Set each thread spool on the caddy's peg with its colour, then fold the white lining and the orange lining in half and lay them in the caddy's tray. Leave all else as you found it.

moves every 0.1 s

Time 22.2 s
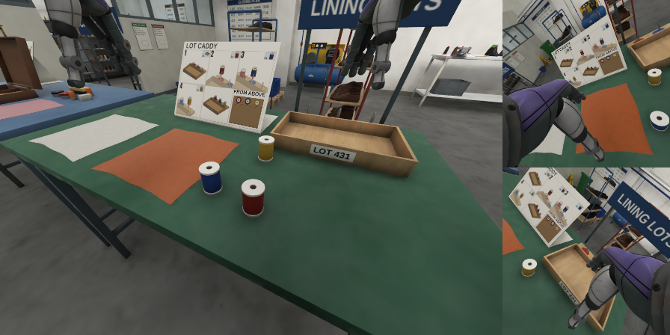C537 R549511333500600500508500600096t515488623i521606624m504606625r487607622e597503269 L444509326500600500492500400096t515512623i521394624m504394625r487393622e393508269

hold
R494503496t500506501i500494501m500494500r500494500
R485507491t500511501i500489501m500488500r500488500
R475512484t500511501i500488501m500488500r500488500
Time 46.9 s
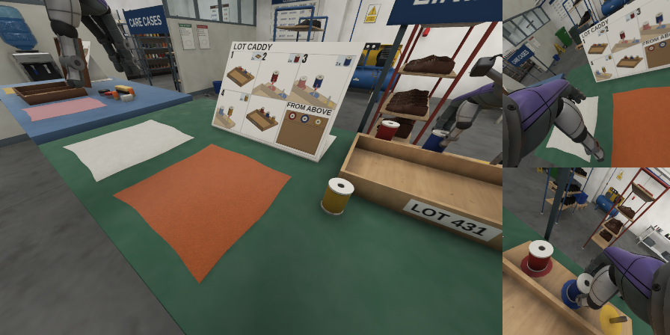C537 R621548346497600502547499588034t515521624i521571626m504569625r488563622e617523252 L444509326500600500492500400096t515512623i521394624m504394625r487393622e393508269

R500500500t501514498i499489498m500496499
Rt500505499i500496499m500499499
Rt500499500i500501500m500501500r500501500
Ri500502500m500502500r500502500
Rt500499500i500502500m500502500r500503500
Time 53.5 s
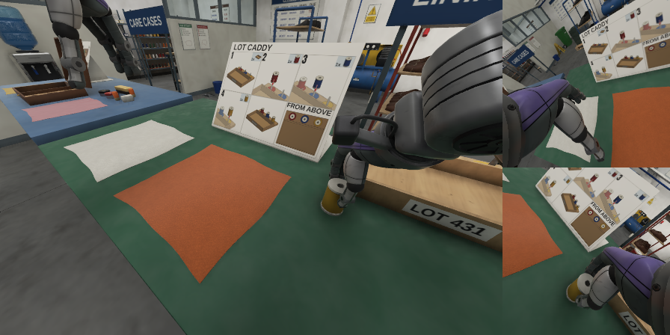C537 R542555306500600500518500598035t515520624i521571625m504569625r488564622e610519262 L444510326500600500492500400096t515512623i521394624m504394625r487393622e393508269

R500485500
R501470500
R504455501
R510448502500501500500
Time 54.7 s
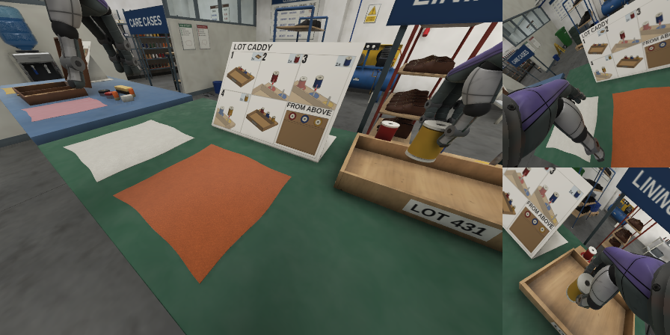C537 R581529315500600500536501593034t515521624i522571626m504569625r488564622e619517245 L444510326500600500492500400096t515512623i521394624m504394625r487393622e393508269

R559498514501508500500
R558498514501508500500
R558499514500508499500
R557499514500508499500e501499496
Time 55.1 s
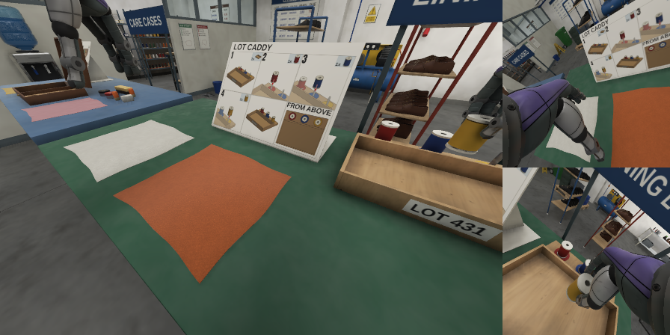C537 R605529321499600500546501589034t515521624i522571626m504569625r488564622e621519241 L444510326500600500492500400096t515512623i521394624m504394625r487393622e393508269

R557499514500508499500
R558498514501508500500
R556498515501507499500
R554498514501507499500
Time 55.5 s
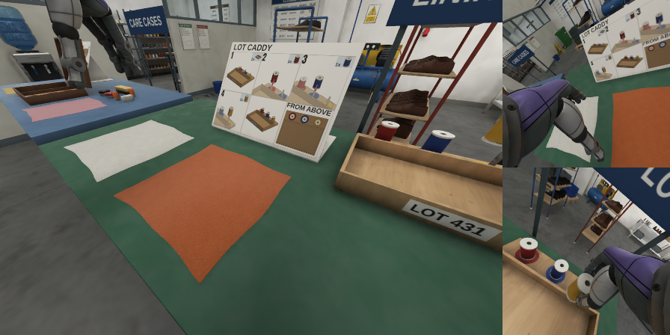C537 R629528327499600500556501583034t515521624i522571626m504569625r488564622e621519242 L444510326500600500492500400096t515512623i521394624m504394625r487393622e393508269

R544499512501506499500
R532499509501505499500
R517499505
hold
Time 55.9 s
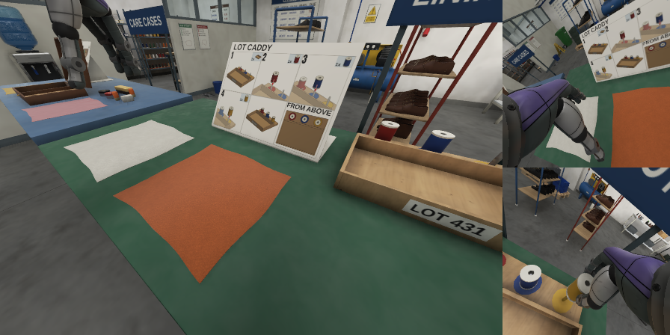C537 R643528330500600500561500579034t515521624i522571626m504569625r488564622e619517246 L444510326500600500492500400096t515512623i521394624m504394625r487393622e393508269

R500499501500500500500t502516497i499488497
hold
hold
hold
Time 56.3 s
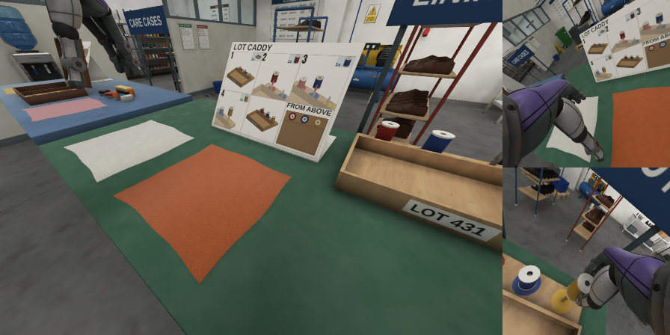C537 R644528330500600500561500579034t515521624i521571626m504569625r488564622e618517247 L444510326500600500492500400096t515512623i521394624m504394625r487393622e393508269

R499500500
R499504500
R500512499500500499500
R500516499
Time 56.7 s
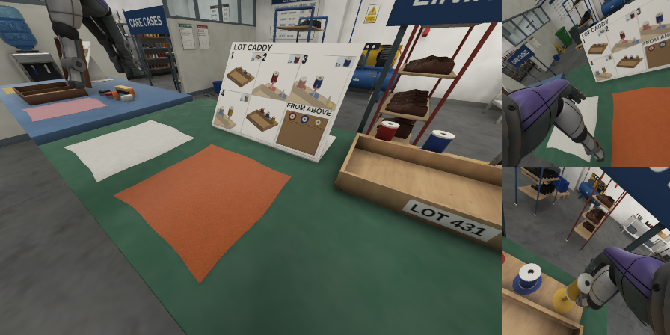C537 R643530330500600500561500579034t515521624i521571626m504569625r488564622e619518246 L444510326500600500492500400096t515512623i521394624m504394625r487393622e393508269

R500515499501500500500
R500513500
R500512500
R500512500
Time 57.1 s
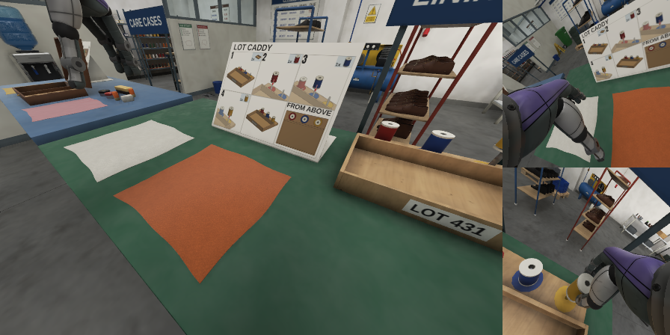C537 R643537330500600501561499579034t515521624i521571626m504569625r488564622e621521243 L444510326500600500492500400096t515512623i521394624m504394625r487393622e393508269

R500512500
R500515500
R500519500
R500521500
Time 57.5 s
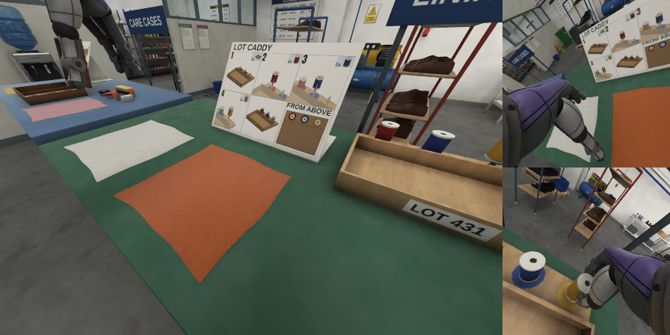C537 R644543330500600501561499579034t515521624i521571626m504569625r488564622e622523241 L444510326500600500492500400096t515512623i521394624m504394625r487393622e393508269

R500521500
R500516500
hold
hold
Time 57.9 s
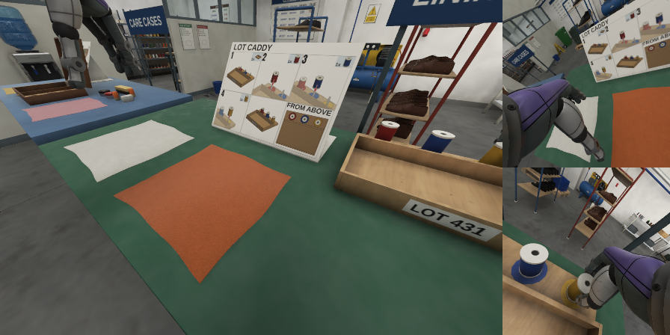C537 R644549330500600501561499579034t515521624i521571626m504569625r488564622e622526239 L444510326500600500492500400096t515512623i521394624m504394625r487393622e393508269

hold
R500500500t501512498i499491498 L493509508500502500500t500498501i500502501m500503500r500503500
R500498500t500504500i500497500m500499500 L486519517500505500500t500492501i500508501m500508500r500508500
R499486500t500499500i500501500m500501500r500501500 L478529526500508500500t500489501i500511501m500512500r500512500
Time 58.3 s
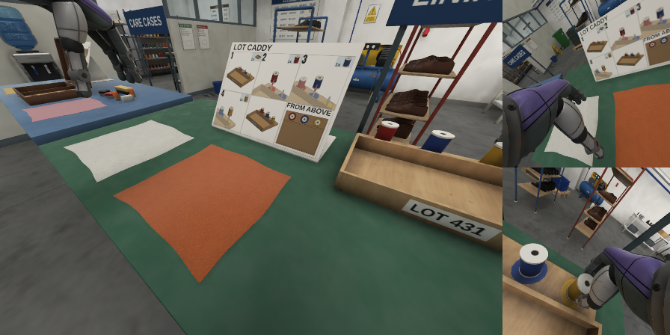C537 R644548330500600501561499579035t515520625i521571626m504569625r488564622e622525240 L441513329500600500489500401096t515509624i521397625m504397625r488396622e392511268

R498471500t500499500m500502500r500502500 L474533531500510500500t500488500i500513500m500512500r500512500
R490459500t500499500i500502500m500502500r500503500e494482511 L472536533500510500500t500488500i500511500m500512500r500512500e495512498
R479456500t500506499i500496499m501499500r500500499 L472537533501510500500t500488500i500512500m500512500r500512500e494517498
R462470501500498500500t501513498i499492498m501496499 L472536532501510500500t500486500i500512500m500512500r500512500e496517500
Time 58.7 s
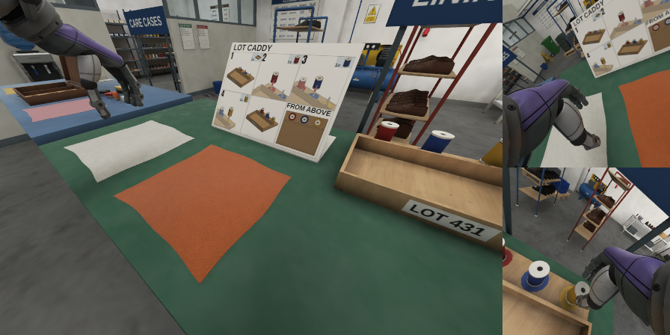C537 R638532330500600501561499579035t515521624i521571625m504571625r488566622e620520243 L429530344500600500473500404063t515492624i521415626m504414625r488414622e389518267

R449489502499497500500t501514498i499492499r500501500 L472536532501510500500t500487500i500512500m500512500r500512500
R443501502499497500500t501511498i500494499m500497499 L478528526501508500500t500489500i500512500m500512500r500512500
R440503501500497500500t499498501i500500501m500498501 L485522519500505500500t500491500i500512500m500512500r500512500
R440504501500497500500t499500500i501500500m500499500 L492511510500503500500t500491500i500505500m500510500r500510500
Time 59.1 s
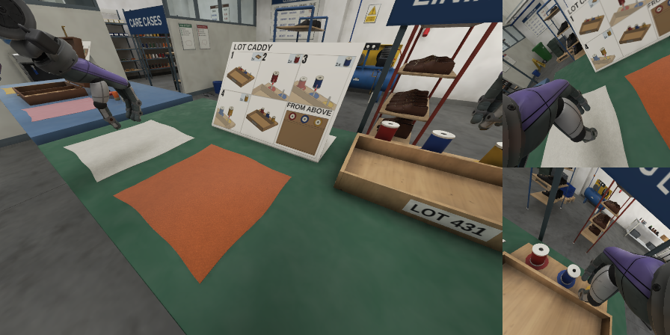C537 R614532331501600501557499582020t516531623i521565625m504567625r488567622e619519246 L421540354500600499464499407035t515479624i521430626m504429625r488429622e389523269

R441504501499497500500t499495502i500502501m500500501 Lt500492500i500506500m500505500r500505500
R441504502499497501500e491494516 L500500500501500500500t500497500m500503500r500503500
R441504502500497501500t500497501e489492518 L500500500i500501500
R441504501500497501500 Lt500495499i500504499m500503499
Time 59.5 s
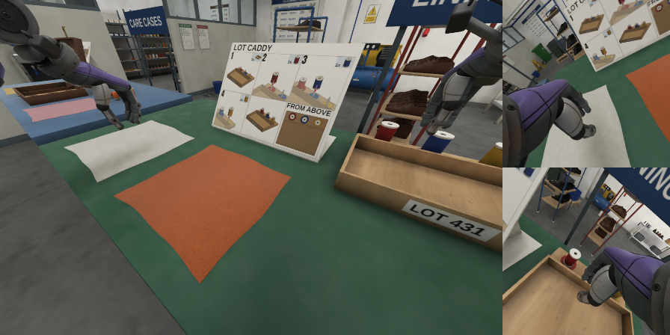C537 R590533331501600501554499584024t515528625i521566625m504567626r488567622e616517252 L420541354500600500463500407026t515474624i521433626m504433625r488433622e389524269

R442504501500497500500m500499500 Lt500499500i500501500m500501500
R440503502499497500500 Lt500495499i500504499m500501499
R440504502499497501500 Lt500501500i500499500m500499500
R442504502500497501500
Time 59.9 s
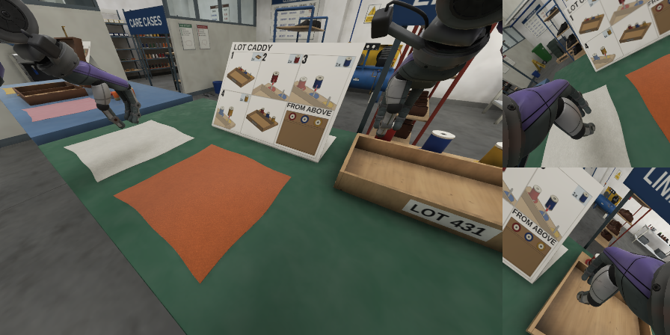C537 R565535332500600500551500586024t515527624i521566625m504566626r488567622e608515263 L420541354500600500463500407021t515471624i521435625m504434625r488433622e389524269

R441504501500497500500 Lt500502501
R441503501500497500500e469485525
R441504501500497500500e467481522
R442503502500497501500e464484522
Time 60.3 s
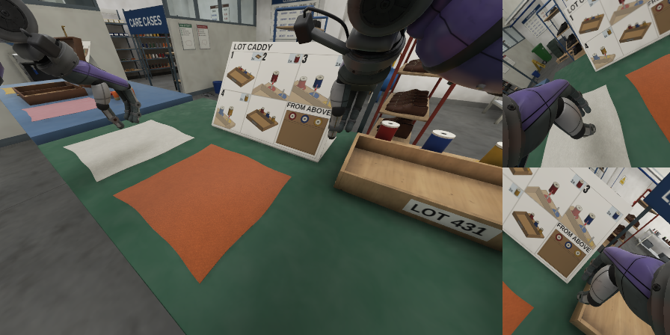C537 R541536332501600501547499588024t515527624i521566625m504566625r488567622e595509274 L420541354500600500463500407024t515473625i521434625m504434625r488433622e389524269

R441504502500497501500
R440504502500497500500
R441504501500497500500
R441503501500497500500
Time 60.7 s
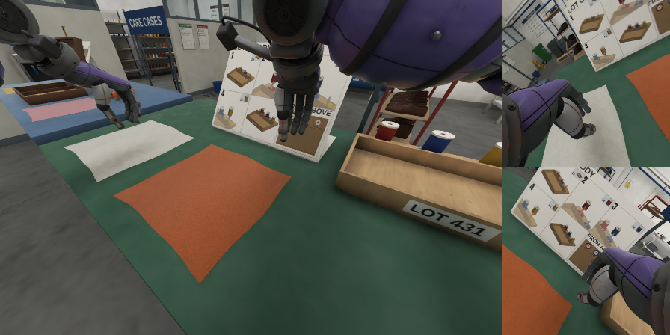C537 R520538333501600500544500590024t515527624i521566625m504566625r488567622e577506283 L420541354500600500463500407024t515473625i521434625m504434625r488433622e389524269

R440504501500497501500
R440504501500497501500e450488508
R441504501500497501500e449487504
R442503501501497500500
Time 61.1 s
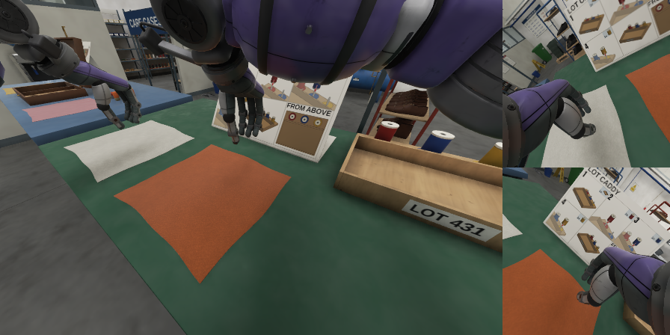C537 R492540333500600500540500592024t515527624i521566625m504566625r488567622e556503288 L420541354500600500463500407024t515473625i521434625m504434625r488433622e389524269

R445504501500497500500e448495499
R455503502500497500500e458493495 L500500500
R467501501e468496495
R483500500501499501500e484497497
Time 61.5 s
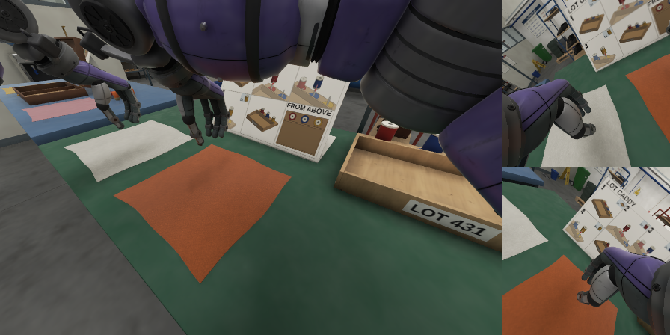C537 R476540334501600499537500593024t515527624i521566625m504566625r488567622e538500286 L420541354500600500463500407024t515473625i521434625m504434625r488433622e390524269

R494501500e496499499
hold
hold
hold
B500502499
